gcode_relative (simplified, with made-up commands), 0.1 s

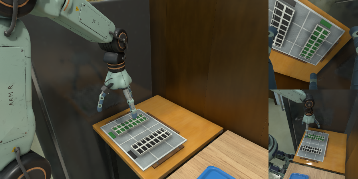R 356 76 940, 1 0 -100, 17 99 0, 142, tips 0 -82 146, 71 41 146, -72 41 147. Base. Camera -51 -412 1332, 62 63 -46, 68 -73 -7

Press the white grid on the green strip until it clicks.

M2
